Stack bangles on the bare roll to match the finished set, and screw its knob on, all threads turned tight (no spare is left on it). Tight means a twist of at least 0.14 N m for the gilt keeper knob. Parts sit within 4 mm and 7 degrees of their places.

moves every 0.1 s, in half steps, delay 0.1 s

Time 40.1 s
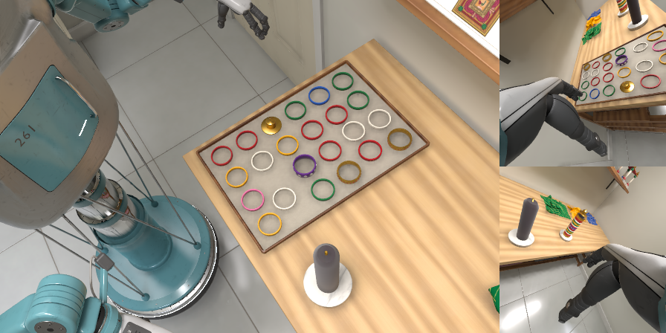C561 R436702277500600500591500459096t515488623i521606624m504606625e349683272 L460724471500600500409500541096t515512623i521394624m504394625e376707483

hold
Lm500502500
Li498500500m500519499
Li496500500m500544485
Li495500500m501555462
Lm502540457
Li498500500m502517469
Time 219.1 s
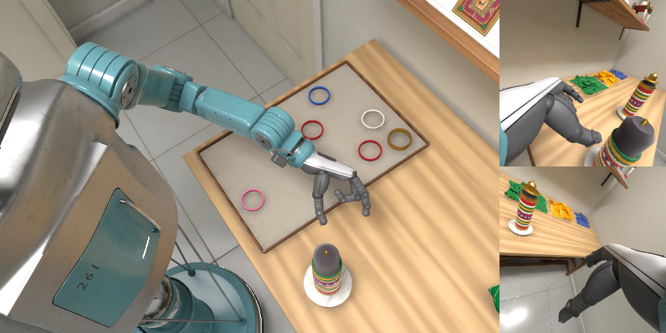C561 R477701198500600500597500476096t515488623i521606624m504606625e387680198 L515725344512560421401500485047t515496624i515411625m506456574e424705417

L556514600500496500500
L552522600500494500500
L549528599500492500500
L544532601500488500500
L540536600500484500500
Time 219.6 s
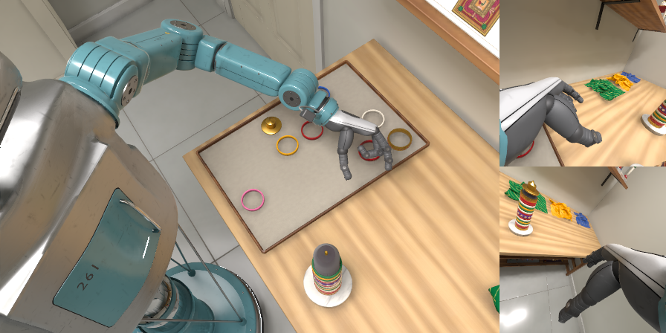C561 R477701198500600500597500476096t515488623i521606624m504606625e387680198 L529730370515560422402500481047t515496624i515411625m506456574e433688432

L532542600500482500500
L528546599500482500500
L522554599500480500500
L519556596500476500500
L511560594502472500500
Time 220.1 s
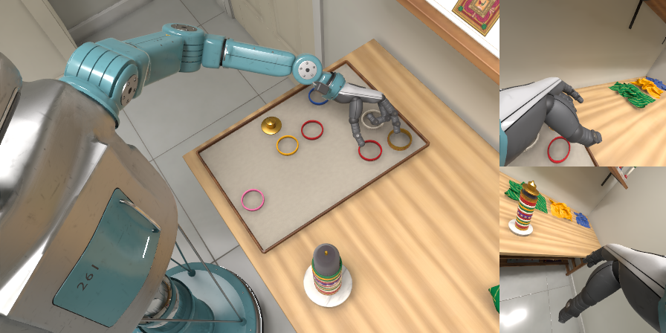C561 R477701198500600500597500476096t515488623i521606624m504606625e387680198 L538741396527560425406499466047t515496624i515411625m506456574e433692429

L505564593502468500500
L501568591502464500500
L496570582500462500500
L494564566500466500500
L491554549502470500500
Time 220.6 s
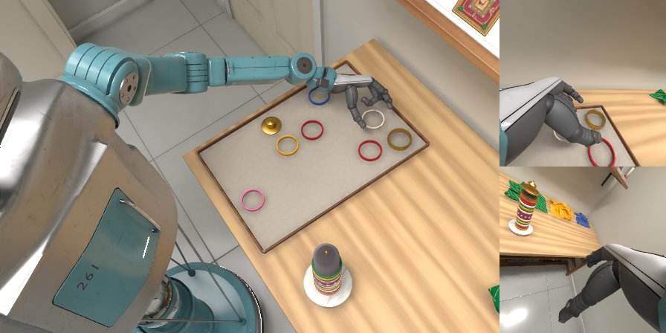C561 R477701198500600500597500476096t515488623i521606624m504606625e387680198 L540757421547560435420499441047t515496624i515411625m506456574e434702419

L495540532502478500500
L496530518502486500500
L499516506502492500500
hold
L500500500500500500500
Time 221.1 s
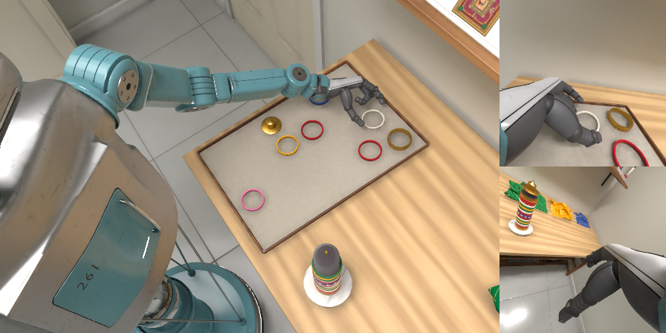C561 R477701198500600500597500476096t515488623i521606624m504606625e387680198 L539767429558560445431500428047t515496624i515411625m506456574e437706412

hold
hold
hold
L500516500
L500532500
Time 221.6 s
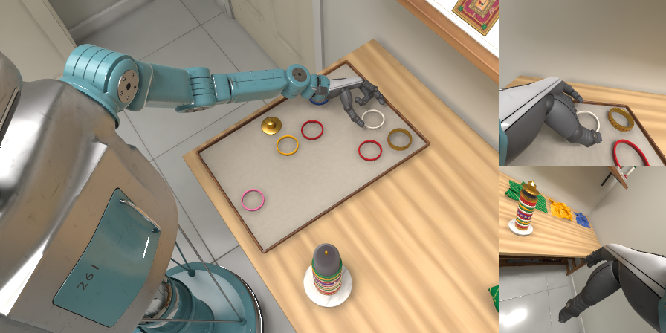C561 R477701198500600500597500476096t515488623i521606624m504606625e387680198 L539767429558560445431500428047t515496624i515411625m506456574e437706411

L500536500
L500528498
L500514498
hold
hold
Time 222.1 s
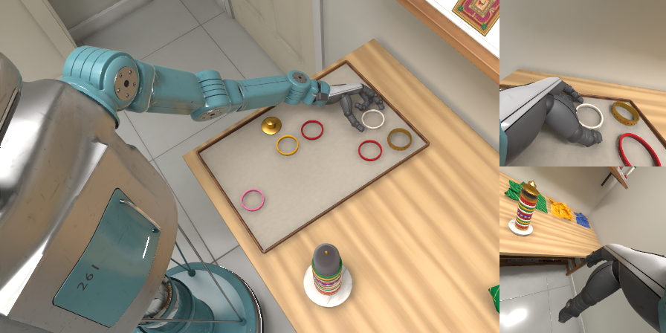C561 R477701198500600500597500476096t515488623i521606624m504606625e387680198 L539773429558560445431500428047t516496624i515410625m506456574e445706407

hold
Lt499494500i500506500
Lt499489500i500512500
Lt499488500i500513500
Lt499499500i500502500
Lt499496500i500505500m500500498
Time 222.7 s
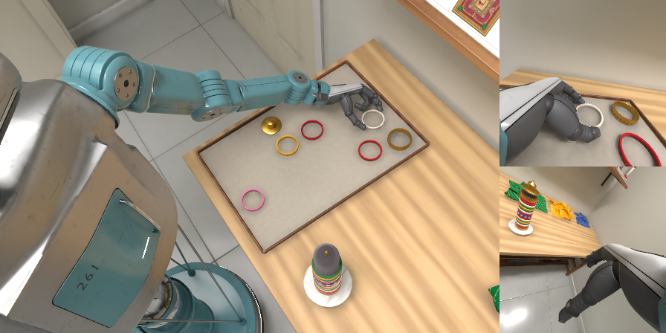C561 R477701198500600500597500476096t515488623i521606624m504606625e387680198 L539773428558560445431500428036t517489625i516418626m506456573e445706407

Lm500500497
Lt498495500i499506500m500500497
Lt498494499m500500497
Lm500500497
hold
Lt499494500i500507499m500500497
L498504500
L498490500m500500497
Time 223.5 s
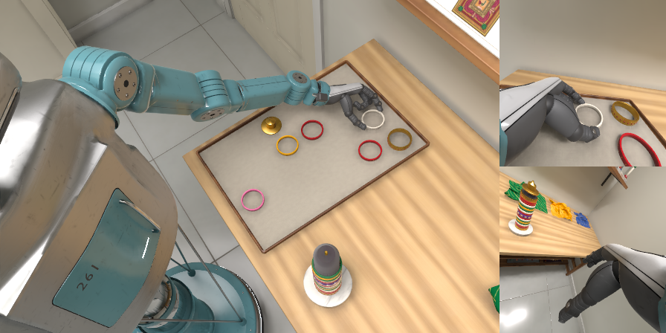C561 R477701198500600500597500476096t515488623i521606624m504606625e387680198 L539773428558560445431500428035t516488624i516419626m507456568e445706407

L499474494500504500500
L500456480500512500500
L500446464500520500500
L498440443500528500500e459480552
L495436429500534500500e466472555
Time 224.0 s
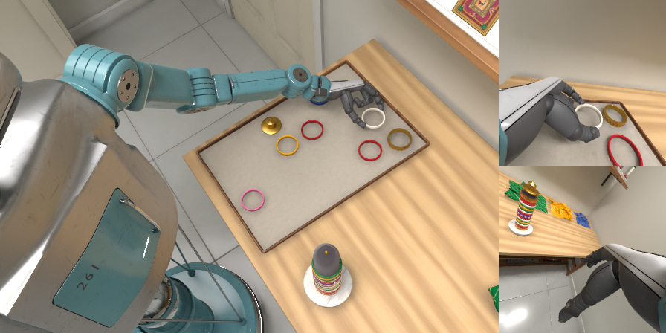C561 R477701198500600500597500476096t515488623i521606624m504606625e387680198 L539766424553561441426500433035t515488625i515419625m507456565e436706412

L490436419498536500500e475470550
L486436414498536500500
L485438412498534500500
L483440412500530500500t501493500
L481442412500528500500
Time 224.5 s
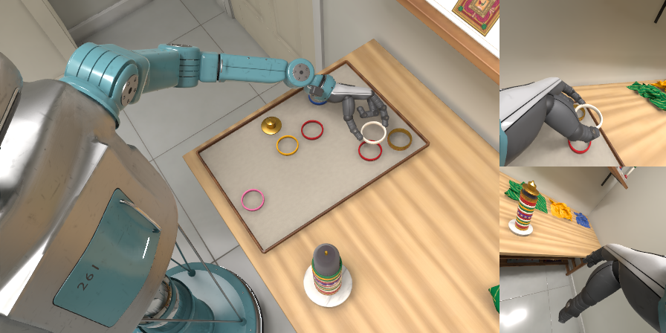C561 R477701198500600500597500476096t515488623i521606624m504606625e387680198 L535749403533560428409500458035t515488625i515419625m507456565e430698425

L479442411498526500500
L477442411498524500500
L475444411500522500500e517454532
L473446411500520500500e521454528
L471446411498518500500e515474514
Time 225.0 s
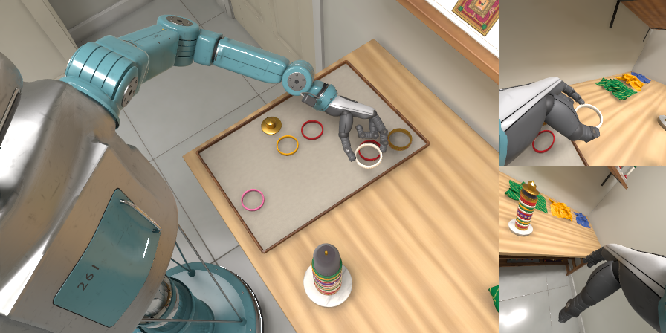C561 R477701198500600500597500476096t515488623i521606624m504606625e387680198 L529735380516561422402500480035t515488625i515419625m507456565e431687434

L469446410498516500500
L467448410498514500500
L464450412498510500500
L462452412500508500500
L460452412500508500500
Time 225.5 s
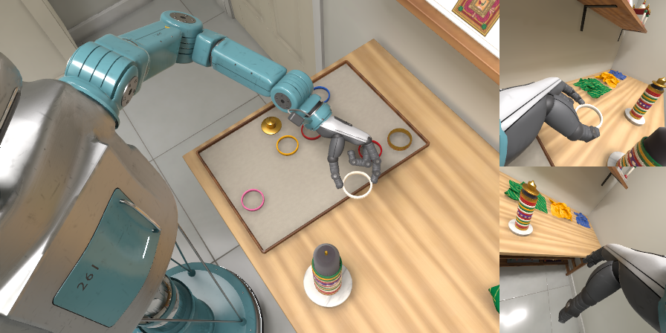C561 R477701198500600500597500476096t515488623i521606624m504606625e387680198 L520721356506560420400500493035t515488625i515419625m507456565e433688433

L459454410500508500500
L457460409
L456464411500504500500
L458472419t502494499
L462484432498504500500
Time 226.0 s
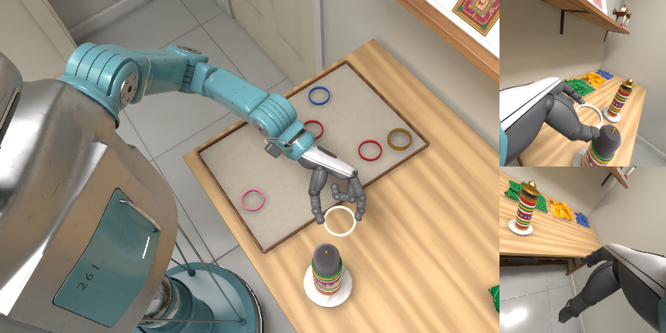C561 R477701198500600500597500476096t515488623i521606624m504606625e387680198 L509710333502561420400500498035t515488625i515419625m507456565e434701420

L474500453498504500500
L484512474500506500500
L493512489
hold
hold
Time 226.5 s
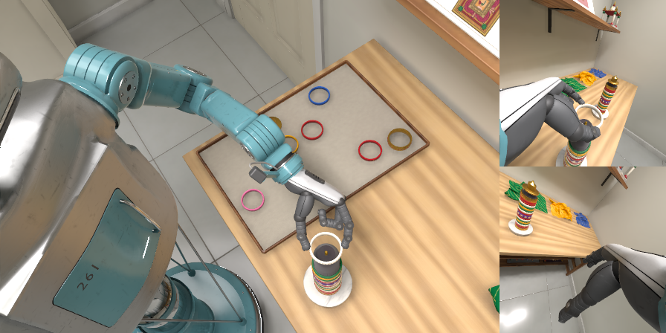C561 R477701198500600500597500476096t515488623i521606624m504606625e387680198 L503709322499560420400500501035t517488624i515419625m507456565e434706413

hold
L500510500
L502520500t499493500
L502530500
L500536500
L500542500
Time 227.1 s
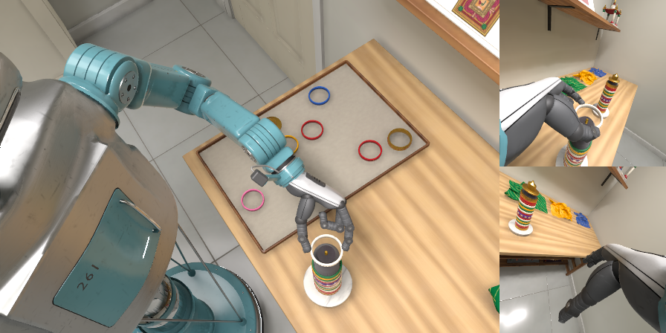C561 R477701198500600500597500476096t515488623i521606624m504606625e387680198 L504713321499560420400500501035t516488624i515419625m507456565e433706412

L500546500
L500546500
L500546500
L500542500
L500538500
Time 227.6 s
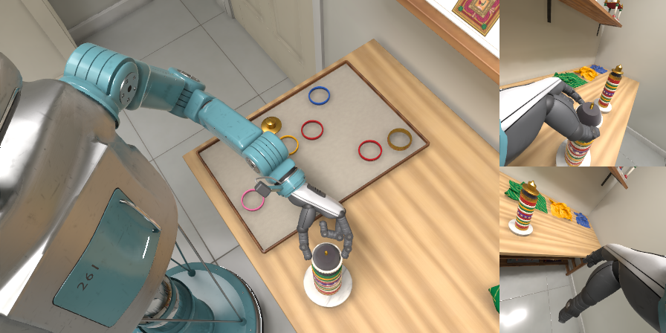C561 R477701198500600500597500476096t515488623i521606624m504606625e387680198 L503725321499560420400500501035t516488624i515419625m507456565e429708412

L500528500
L500518500
L500508500
hold
hold
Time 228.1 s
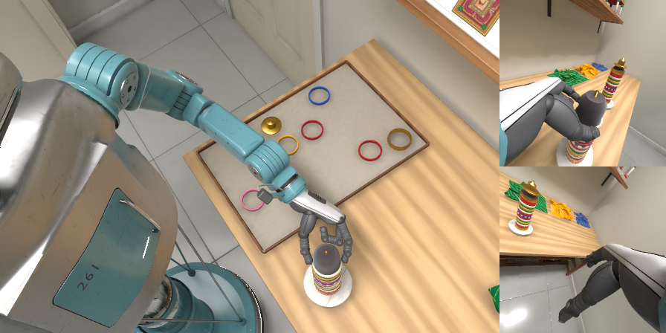C561 R477701198500600500597500476096t515488623i521606624m504606625e387680198 L504731321499560420400500501035t516488624i515419625m507456565e427708411

hold
Lt500497500i500503500
Lt500501500i500501500
Li500499500
Lt500501500i500498500
Lt500502500i500497500
Lt500503500i500497500
Lt500506500i500494500m500500503
Lm500500506
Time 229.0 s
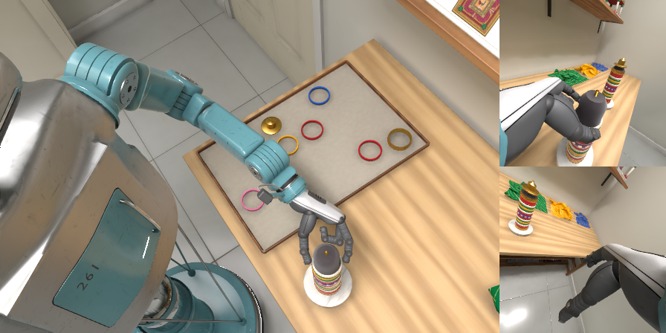C561 R477701198500600500597500476096t515488623i521606624m504606625e387680198 L504731321499560420400500501040t516491625i515416625m507456565e427708411

Lm500500506
Lm500500505
L501496506m500500503
L505488515
L517482528500502500500m500500501
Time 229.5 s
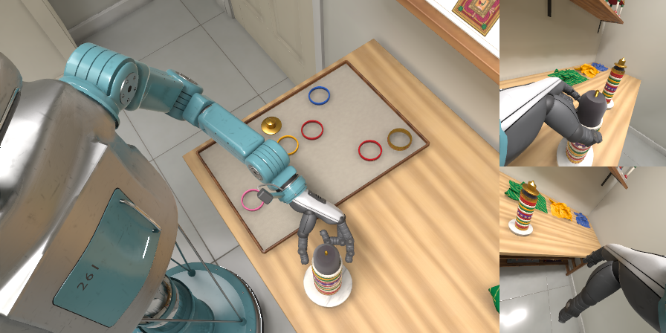C561 R477701198500600500597500476096t515488623i521606624m504606625e387680198 L504731322499560420400500501047t516496625i515411625m507456573e427708411

L536478542500504502500
L557482558500506500500
L571490571500508500500
L579504580
L578514584
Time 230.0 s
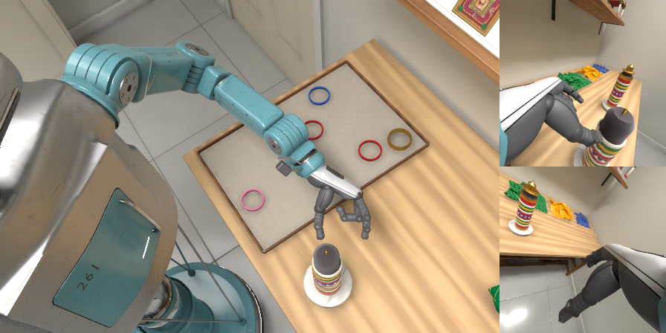C561 R477701198500600500597500476096t515488623i521606624m504606625e387680198 L514727334495560420400500506047t516496625i515411625m507456574e439696423

L572524589500496500500
L565532595500490500500
L553542596500486500500
L541548594498484500500
L533552596500482500500
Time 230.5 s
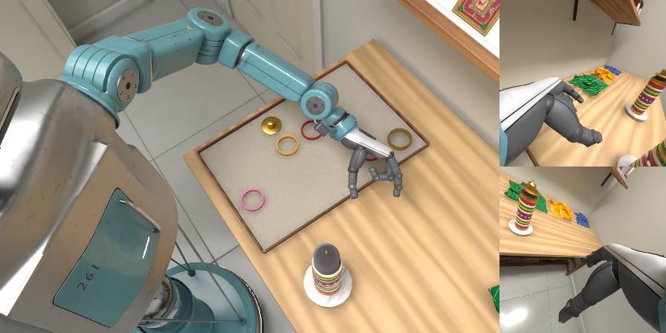C561 R477701198500600500597500476096t515488623i521606624m504606625e387680198 L532734358499560420400500501047t516496625i515411625m507456574e447685429

L525556597500478500500
L515560596500474500500
L505564595502472500500
L499564594502470500500
L493566594500468500500
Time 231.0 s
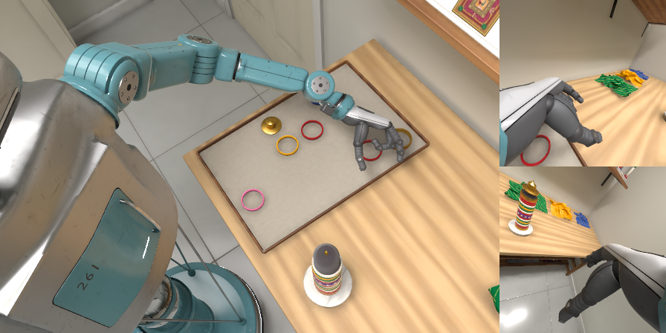C561 R477701198500600500597500476096t515488623i521606624m504606625e387680198 L538748383515560421402499480047t516496625i515411625m507456574e440696423

L486564585500468500500
L483560571502470500500
L485550551502474500500
L489538531500482500500
L494524516500490500500
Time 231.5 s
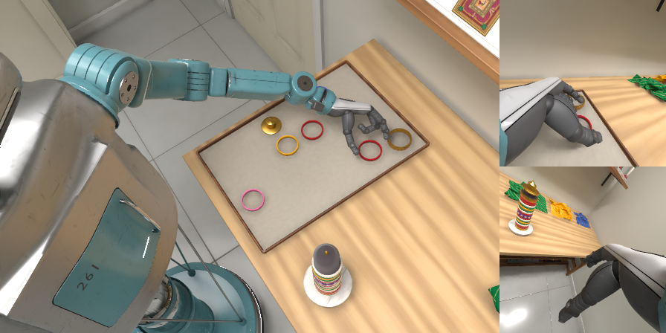C561 R477701198500600500597500476096t515488623i521606624m504606625e387680198 L535764404535560428411499455047t516496625i515411625m507456574e434704416

L499512506
hold
hold
hold
L500514500
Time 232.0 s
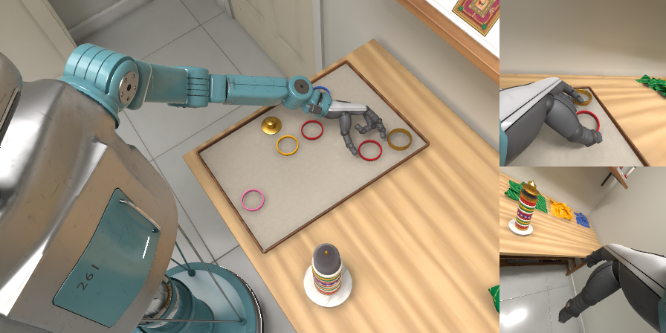C561 R477701198500600500597500476096t515488623i521606624m504606625e387680198 L535767406539560430413499451047t516496625i515411625m507456574e434705414

L502530500
L502534498
L500528498
hold
L500504500
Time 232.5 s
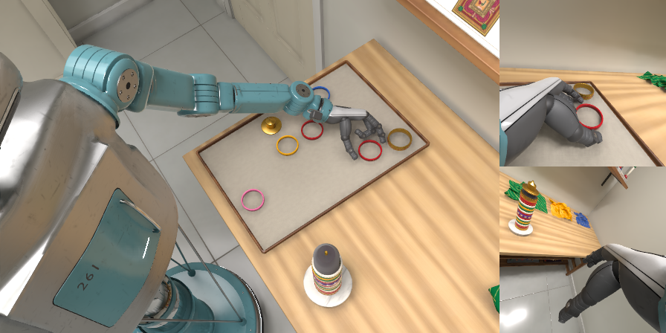C561 R477701198500600500597500476096t515488623i521606624m504606625e387680198 L535773406539560430413500451047t516496625i515411625m507456574e439707408

L500504498502498500500t499499500
Li499499500
Lt498499500
hold
Lt498495500i499506500
Lt499490500i500512500
L498504500t499489500
